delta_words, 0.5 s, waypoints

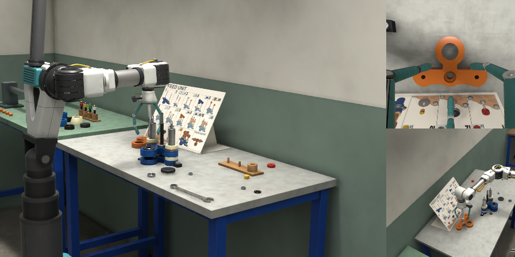R -201 587 2674, 0 100 0, -17 0 99, 94, tips 0 -53 199, 46 27 199, -46 27 199. Base. Camera 644, 0 21 98, 100 -1 0

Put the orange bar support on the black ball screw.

R right 2 down 39 near 3 tipaway 0 open 1t500500500i500500500m500500500 B500500500
